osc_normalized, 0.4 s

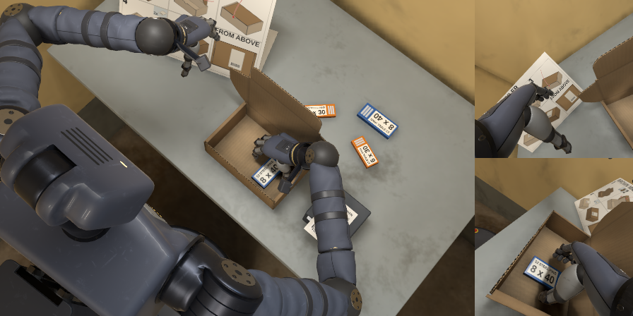R 436 -105 34, -10 1 -100, 12 99 0, 78, tips 15 0 125, 21 93 125, 4 93 126, -12 94 122, -28 94 107. L 499 152 254, 0 0 -100, -100 0 0, 96, tips 15 12 123, 21 -106 124, 4 -106 125, -13 -107 122, -28 -104 102. Base. Camera 32 -281 1332, 27 19 -94, 58 -82 0

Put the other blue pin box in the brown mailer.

[-0.095, -0.086, 0.471, 0.068, 0.009, -0.066, -0.62, 0.000, 0.000, 0.000, 0.000, 0.000, 0.000, 0.000, 0.000, 0.000, 0.000, 0.000, 0.000, 0.000, 0.000, 0.000, 0.000, 0.000, 0.000, 0.000, 0.000, 0.000, -1.00, 0.000, 0.000, 0.000, 0.000, 0.000, 0.000, 0.000, 0.000, 0.000, 0.000, 0.000, 0.000, 0.000, 0.000, 0.000, 0.000, 0.000, 0.000]
